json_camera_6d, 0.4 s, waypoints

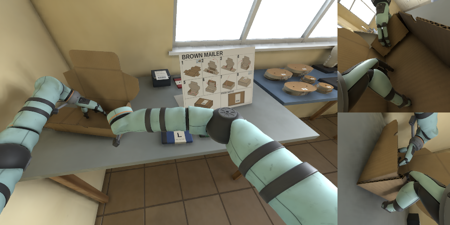R -206 39 557, 12 30 95, -82 -51 26, 51, tips 12 11 104, 18 73 106, 3 76 105. L -361 16 607, -1 64 77, -99 12 -11, 55, tips 15 8 103, 13 -82 106, 5 -37 62. Base. Head -3 30. Camera 455, 1 -71 -70
{"right": {"position": [-0.206, 0.039, 0.557], "rotation": [-0.559, 0.808, -0.185, -0.821, -0.509, 0.260], "gripper": 0.051, "thumb": [0.012, 0.011, 0.104], "index": [0.018, 0.073, 0.106], "middle": [0.003, 0.076, 0.105]}, "left": {"position": [-0.361, 0.016, 0.607], "rotation": [0.166, 0.756, -0.633, -0.986, 0.120, -0.115], "gripper": 0.055, "thumb": [0.015, 0.008, 0.103], "index": [0.013, -0.082, 0.106], "middle": [0.005, -0.037, 0.062]}, "base": [0.000, 0.000, 0.000], "head": [-0.052, 0.520]}

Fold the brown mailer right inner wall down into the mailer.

{"right": {"position": [-0.206, 0.040, 0.562], "rotation": [-0.558, 0.813, -0.166, -0.828, -0.530, 0.183], "gripper": 0.036, "thumb": [0.013, 0.012, 0.104], "index": [0.018, 0.070, 0.106], "middle": [0.003, 0.072, 0.105]}, "left": {"position": [-0.363, 0.030, 0.619], "rotation": [0.164, 0.751, -0.640, -0.986, 0.133, -0.097], "gripper": 0.040, "thumb": [0.017, 0.005, 0.103], "index": [0.015, -0.074, 0.107], "middle": [0.005, -0.036, 0.063]}, "base": [0.000, 0.000, 0.000], "head": [-0.055, 0.520]}
